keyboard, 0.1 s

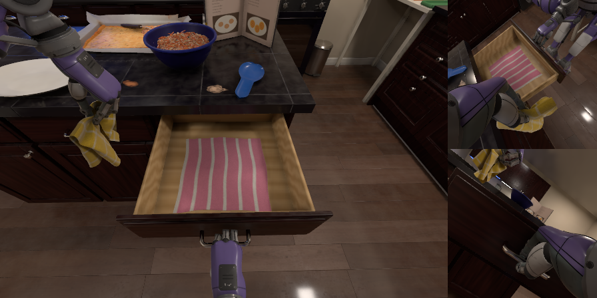R -6 514 100, 0 85 52, -1 -52 85, 0, tips 15 40 123, 19 55 124, 4 53 125, -12 59 120. L -287 275 311, -50 87 0, -87 -50 -1, 0, tips 15 -39 125, 22 -52 126, 2 -49 125, -12 -47 122. Base. Head 0 52. Camera 1317, 0 78 62, 100 0 0

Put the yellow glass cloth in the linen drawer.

R> r1 s1 z3 thumb 0 -3 0 index 0 3 0 middle 0 4 0 ring 0 3 0
